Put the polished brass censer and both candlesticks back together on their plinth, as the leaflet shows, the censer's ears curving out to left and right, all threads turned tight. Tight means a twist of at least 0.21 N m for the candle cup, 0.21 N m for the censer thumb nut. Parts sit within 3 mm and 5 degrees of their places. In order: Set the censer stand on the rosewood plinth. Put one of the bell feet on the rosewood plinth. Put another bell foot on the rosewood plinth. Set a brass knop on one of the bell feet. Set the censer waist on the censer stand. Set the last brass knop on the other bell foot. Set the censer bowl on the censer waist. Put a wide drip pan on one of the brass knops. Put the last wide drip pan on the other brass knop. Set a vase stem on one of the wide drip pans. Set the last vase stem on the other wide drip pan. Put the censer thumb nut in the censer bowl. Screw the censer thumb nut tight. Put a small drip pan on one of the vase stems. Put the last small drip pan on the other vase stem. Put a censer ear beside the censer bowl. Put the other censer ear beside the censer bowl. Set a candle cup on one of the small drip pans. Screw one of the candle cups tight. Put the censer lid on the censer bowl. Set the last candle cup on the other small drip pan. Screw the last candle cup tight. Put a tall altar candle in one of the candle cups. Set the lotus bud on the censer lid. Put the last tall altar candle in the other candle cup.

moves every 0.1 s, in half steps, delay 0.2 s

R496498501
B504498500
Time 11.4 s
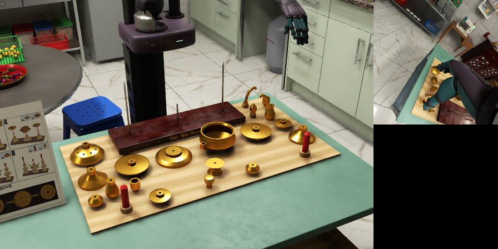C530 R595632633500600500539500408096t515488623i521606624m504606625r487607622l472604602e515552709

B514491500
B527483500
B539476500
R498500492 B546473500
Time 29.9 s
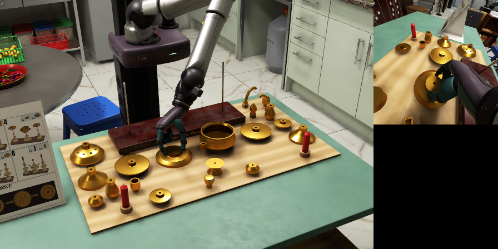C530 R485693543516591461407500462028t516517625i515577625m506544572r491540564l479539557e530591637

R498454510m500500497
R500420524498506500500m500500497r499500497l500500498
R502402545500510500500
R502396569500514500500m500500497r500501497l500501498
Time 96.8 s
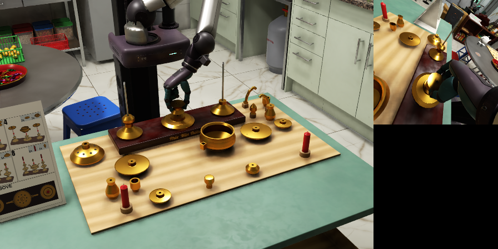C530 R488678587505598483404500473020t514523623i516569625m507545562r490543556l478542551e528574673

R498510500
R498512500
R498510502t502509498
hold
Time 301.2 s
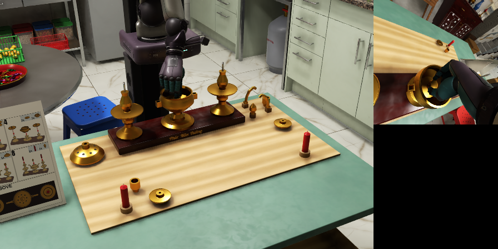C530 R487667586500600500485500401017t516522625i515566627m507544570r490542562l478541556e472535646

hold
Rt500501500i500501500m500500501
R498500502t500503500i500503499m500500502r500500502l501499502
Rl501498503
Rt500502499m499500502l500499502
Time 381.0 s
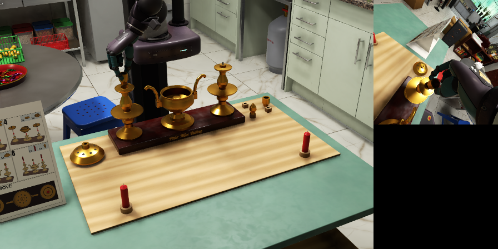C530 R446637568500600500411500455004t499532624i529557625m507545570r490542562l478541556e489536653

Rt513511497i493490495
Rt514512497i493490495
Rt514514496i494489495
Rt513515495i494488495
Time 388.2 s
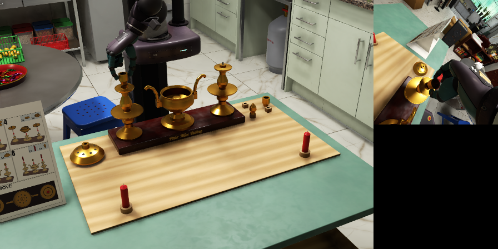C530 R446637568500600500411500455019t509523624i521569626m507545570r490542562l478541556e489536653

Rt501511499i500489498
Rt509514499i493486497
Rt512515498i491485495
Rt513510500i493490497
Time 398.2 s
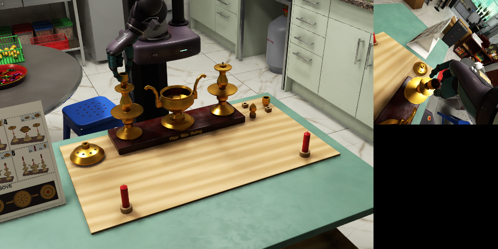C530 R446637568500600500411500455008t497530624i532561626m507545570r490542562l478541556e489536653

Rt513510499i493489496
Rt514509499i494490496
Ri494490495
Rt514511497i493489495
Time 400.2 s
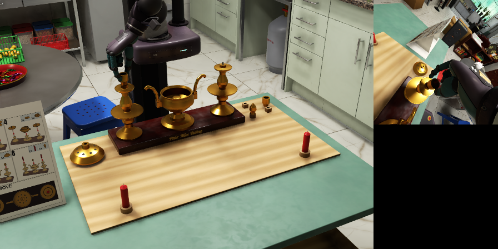C530 R446637568500600500411500455008t497531624i531561626m507545570r490542562l478541556e489536653

hold
Rt514509499i494490496
Rt514511498i494489496
Rt514512497i493489495
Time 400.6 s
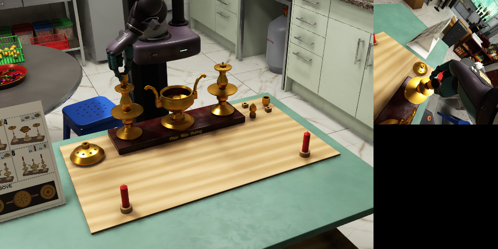C530 R446637568500600500411500455006t501531625i528559626m507545570r490542562l478541556e489536653

Rt514513496i493488495
Rt514514496i494487495
Rt513516495i496486495
Ri497485495
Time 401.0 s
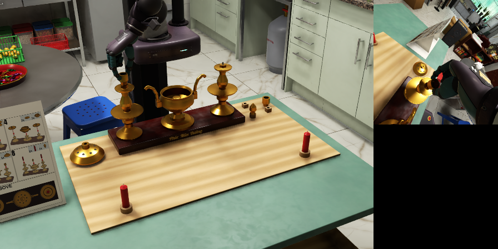C530 R446637568500600500411500455012t507527625i521563626m507545570r490542562l478541556e489536653

Rt504500499i496501500
Rt502497499i498504500
Rt501496499i500505499
Rt497498500i504503500
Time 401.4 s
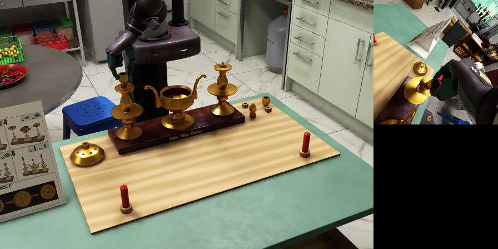C530 R446637568500600500411500455015t513525624i515566626m507545570r490542562l478541556e489536653

Rt491501500i510499500
Rt485505500i514495500
Rt485508500i514492500
Rt492509500i507491499
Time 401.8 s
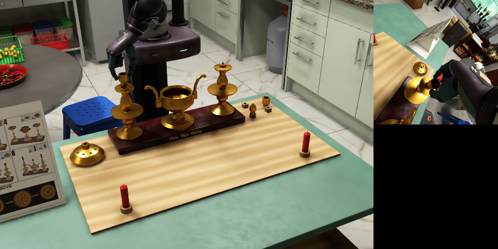C530 R446637568500600500411500455019t508523624i521568626m507545570r490542562l478541556e489536653

Rt503512499i499489498
Rt511515499i493485496
R498500502t512515498i492486496
Rt513509500i493490497
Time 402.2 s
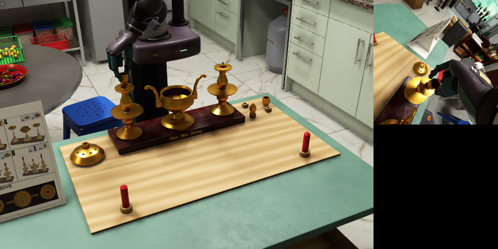C530 R446637568500600500411500455004t498532624i530558625m507545570r490542562l478541556e489536653

Rt514509499i493490496
Rt514510498
Rt514511497i493489495
Rt514513496i493489495
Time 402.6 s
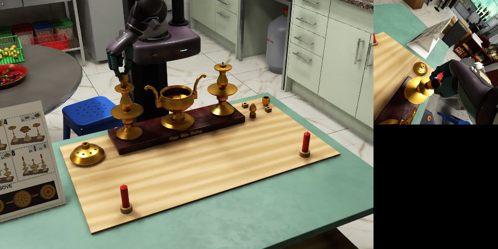C530 R446637568500600500411500455007t501530625i527559626m507545570r490542562l478541556e489536653

Rt514514496i493488495
Rt513515495i495487495
Rt512516495i497486495
hold
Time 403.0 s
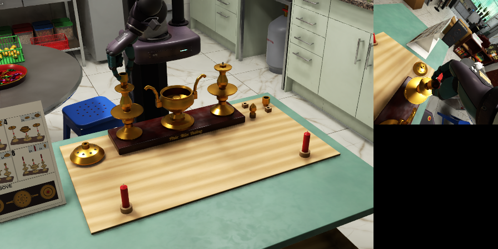C530 R446637568500600500411500455013t508527625i520563626m507545570r490542562l478541556e489536653

Rt502499500i498503500
Rt501496500i499505500
Rt498496500i501505500
Rt493499500i507501500
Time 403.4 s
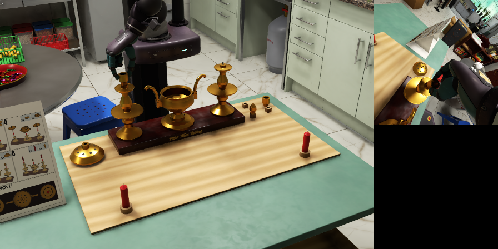C530 R446638568500600500411500455015t514525624i515566626m507545570r490542562l478541556e489536653

Rt487503500i513497500
Rt484508500i514493500
Rt489509499i510492499
Rt499511499i502490498
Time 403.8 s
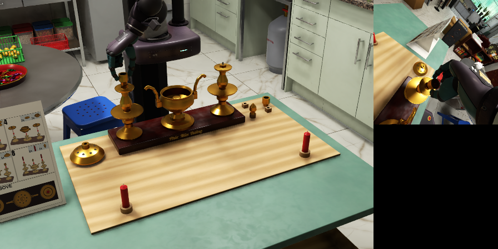C530 R446638568500600500411500455017t505524625i525567626m507545570r490542562l478541556e489536653

Rt508513499i495487497
Rt512515499i491485496
Rt514510500i493489497
Rt514509499i494490496
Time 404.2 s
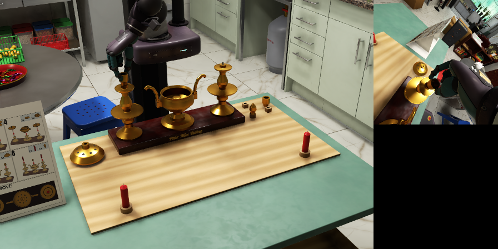C530 R446638568500600500411500455004t499532624i530557625m507545570r490542562l478541556e489536653

Rt514510498i494490496
Rt514511497i494489495
Rt514513496i493489495
Rt514514496i494488495
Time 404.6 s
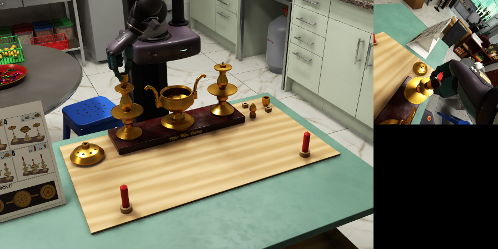C530 R446637568500600500411500455008t503529625i526560626m507545570r490542562l478541556e489536653

Ri494487495
Rt512516495i496486495
hold
Rt503500499i497502500
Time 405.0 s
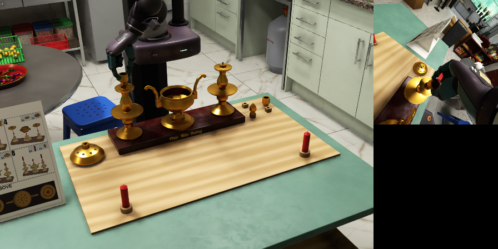C530 R446637568500600500411500455013t510526625i519563626m507545570r490542562l478541556e489536653

Rt501497499i499505500
Rt500496500
Rt496498500i505503500
Rt489501500i510499500
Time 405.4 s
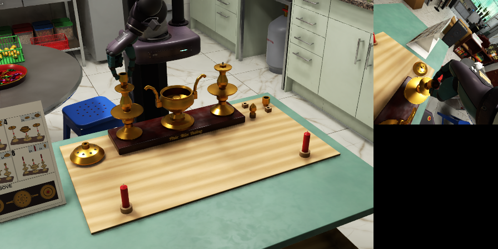C530 R446638568500600500411500455017t514524624i515567626m507545570r490542562l478541556e489536653

Rt484506500i514494500
Rt486509500i513492500
Rt495510500i506491499
Rt505513499i497488497
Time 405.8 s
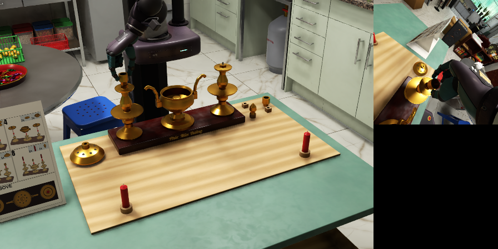C530 R446638568500600500411500455015t501525624i527566626m507545570r490542562l478541556e489536653

Rt512515499i492485496
Rt514510500
Rt514510499i494490497
Ri493490496
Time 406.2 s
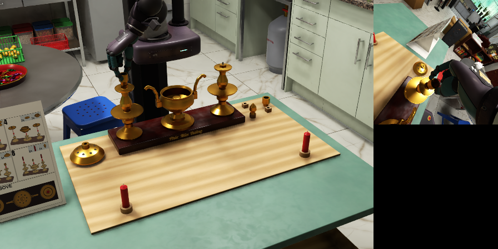C530 R446638568500600500411500455004t499532624i529557625m507545570r490542562l478541556e489536653

Rt513511497i493490495
Rt514512497i493489495
Rt514514496i493489495
Rt513515495
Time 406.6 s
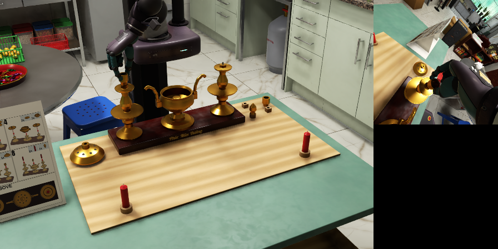C530 R446637568500600500411500455009t503529625i526560626m507545570r490542562l478541556e489536653

Rt512516495i495487495
Rt510517495i496486495
Rt503501499i495501499
Rt501498499i498503500
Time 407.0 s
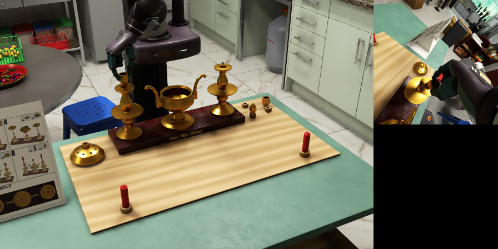C530 R446638568500600500411500455014t512526625i518564626m507545570r490542562l478541556e489536653

Rt499496499i500505500
Rt497498500i503503500
Rt491500500i508501500
Rt486505500i514496500
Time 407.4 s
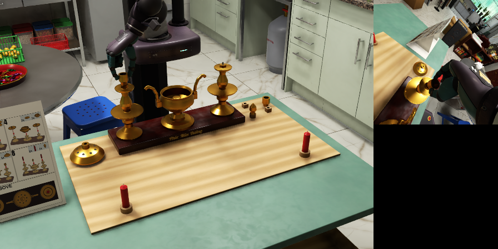C530 R446638568500600500411500455019t514523624i515568626m507545570r490542562l478541556e489536653

Rt485508500i514492500
Rt491509500i509491500
Rt501511500i500489499
Rt509514499i493486497
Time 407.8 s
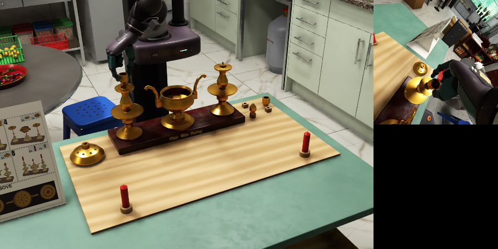C530 R446638568500600500411500455012t499527624i530564626m507545570r490542562l478541556e489536653

Rt512515498i491485495
Rt514510499i494490496
Ri494490496
Rt514510498i494490495
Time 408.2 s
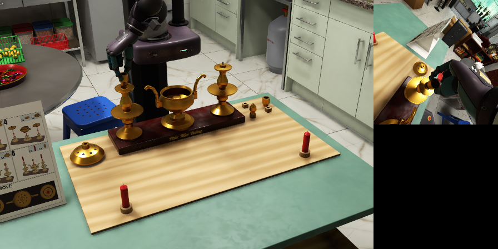C530 R446638568500600500411500455004t499533624i528558626m507545570r490542562l478541556e489536653

Rt514511497i493489495
R498500502t514513496i493489494
Rt514514496i494488495
Rt513516495i494487495
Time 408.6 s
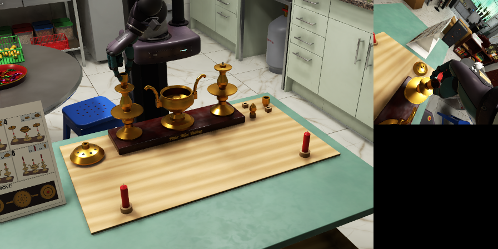C530 R446638568500600500411500455010t504528625i525561626m507545570r490542562l478541556e489536653

hold
Rt509517495i497485495
Rt502499500i498502500
Rt500496499i499505500
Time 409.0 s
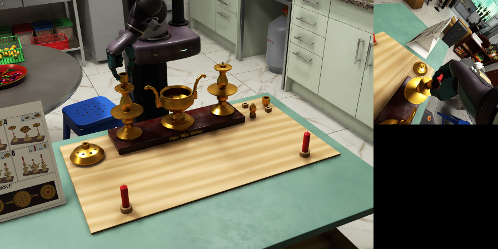C530 R446638568500600500411500455014t513526625i517564626m507545570r490542562l478541556e489536653

Rt499496499i501505500
Rt494499500i506502500
Rt488503500i512498500
Rt484507500i515493500
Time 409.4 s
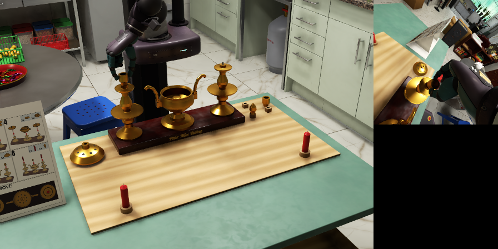C530 R446638568500600500411500455020t514522624i516569626m507545570r490542562l478541556e489536653

Rt487509500i511491500
Rt496510500i503490499
Rt506513499i495487497
Rt513515498i492485495
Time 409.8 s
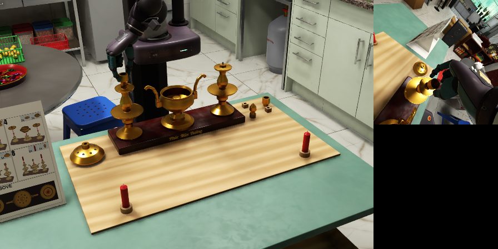C530 R446638568500600500411500455010t497529624i532562626m507545570r490542562l478541556e489536653

Rt514510499i493489496
Rt514509499
Ri493490496
Rt514511498
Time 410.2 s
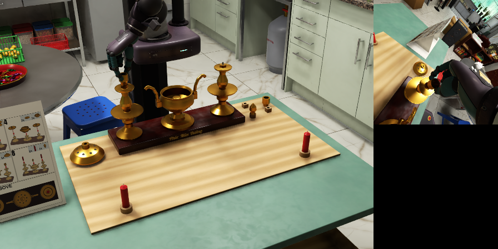C530 R446638568500600500411500455005t500532624i529558626m507545570r490542562l478541556e489536653

Rt514512497i493489495
Rt514514496i493488495
Rt513515495
Rt512516495i495486495
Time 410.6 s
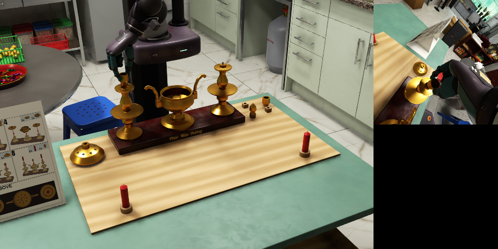C530 R446638568500600500411500455010t504528625i525561626m507545570r490542562l478541556e489536653

hold
Rt503501499i496501499
Rt501498499i498504499
Rt500497499i499505499
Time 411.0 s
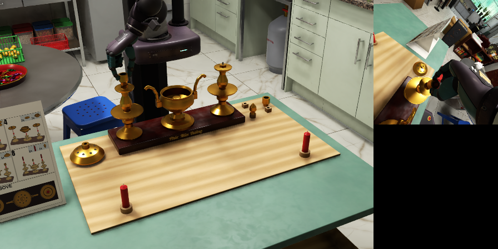C530 R446638568500600500411500455014t514525625i516564626m507545570r490542562l478541556e489536653

Rt497498500i504503500
Rt490501500i509500500
Rt485505500i514495500
Rt485508500i514492500
